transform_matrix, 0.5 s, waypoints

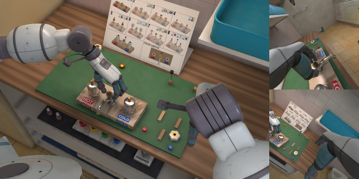R 627 -79 364, 0 0 -100, 90 44 0, 119, tips 21 -14 152, 30 130 154, 6 130 155. L 599 317 104, -4 -5 -100, -40 92 -3, 34, tips 22 -30 153, 34 -84 155, 9 -86 155. Base. Camera 237 -276 1043, 38 46 -80, 76 -65 -1
right matrix: -0.441 0.898 0.000 0.627 0.898 0.441 0.002 -0.079 0.002 0.001 -1.000 0.364; gripper: 0.119; thumb: 0.021 -0.014 0.152; index: 0.030 0.130 0.154; middle: 0.006 0.130 0.155
left matrix: -0.915 -0.402 -0.043 0.599 -0.399 0.915 -0.051 0.317 0.060 -0.029 -0.998 0.104; gripper: 0.034; thumb: 0.022 -0.030 0.153; index: 0.034 -0.084 0.155; middle: 0.009 -0.086 0.155
base: 0.000 0.000 0.000

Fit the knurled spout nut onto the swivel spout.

left matrix: -0.776 -0.631 -0.019 0.661 -0.629 0.776 -0.043 0.369 0.042 -0.021 -0.999 0.121; gripper: 0.043; thumb: 0.022 -0.027 0.153; index: 0.033 -0.090 0.155; middle: 0.009 -0.090 0.155
